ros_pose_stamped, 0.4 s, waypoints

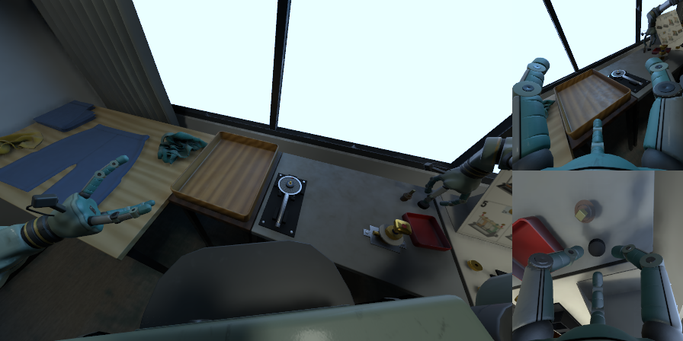R 392 -712 57, 0 1 -100, 28 -96 -1, 48, tips 0 -32 146, 28 16 147, -28 16 146. L 361 252 274, 54 -84 -7, -80 -54 28, 142, tips 0 82 147, 71 -41 147, -71 -41 147. Base. Camera 102 -8 615, 66 -6 -75, -9 -100 0
right_pose: {position: {x: 0.3916, y: -0.7118, z: 0.0574}, orientation: {x: -0.990, y: -0.141, z: -0.001, w: 0.003}}
right_gripper: {position: 0.0483}
right_thumb: {thumb_x: 0.0000, thumb_y: -0.0321, thumb_z: 0.1465}
right_index: {index_x: 0.0277, index_y: 0.0162, index_z: 0.1465}
right_middle: {middle_x: -0.0278, middle_y: 0.0162, middle_z: 0.1464}
left_pose: {position: {x: 0.3605, y: 0.2515, z: 0.2736}, orientation: {x: 0.686, y: -0.256, z: 0.547, w: 0.406}}
left_gripper: {position: 0.1421}
left_thumb: {thumb_x: 0.0000, thumb_y: 0.0820, thumb_z: 0.1466}
left_index: {index_x: 0.0711, index_y: -0.0410, index_z: 0.1465}
left_middle: {middle_x: -0.0711, middle_y: -0.0410, middle_z: 0.1465}
base: {forward: 0.0000, left: 0.0000, turn_left: 0.000}

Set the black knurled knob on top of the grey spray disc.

right_pose: {position: {x: 0.3917, y: -0.7106, z: 0.0546}, orientation: {x: -0.989, y: -0.148, z: 0.000, w: 0.002}}
right_gripper: {position: 0.0484}
right_thumb: {thumb_x: 0.0000, thumb_y: -0.0318, thumb_z: 0.1466}
right_index: {index_x: 0.0277, index_y: 0.0163, index_z: 0.1465}
right_middle: {middle_x: -0.0276, middle_y: 0.0162, middle_z: 0.1465}
left_pose: {position: {x: 0.3603, y: 0.2517, z: 0.2736}, orientation: {x: 0.685, y: -0.256, z: 0.548, w: 0.406}}
base: {forward: 0.0001, left: 0.0000, turn_left: 0.000}
